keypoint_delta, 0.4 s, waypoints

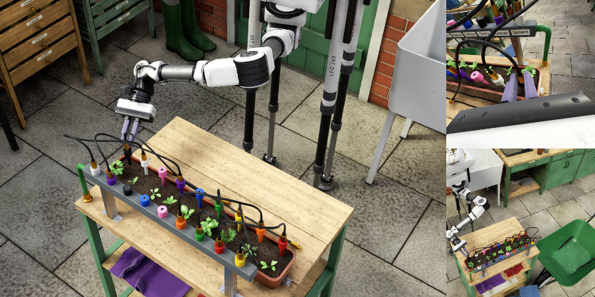R -301 1205 1201, -25 51 -82, -96 -2 28, 14. Base. Camera 2199, -1 72 70, 100 1 0

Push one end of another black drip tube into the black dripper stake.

R498510498489505507517506498
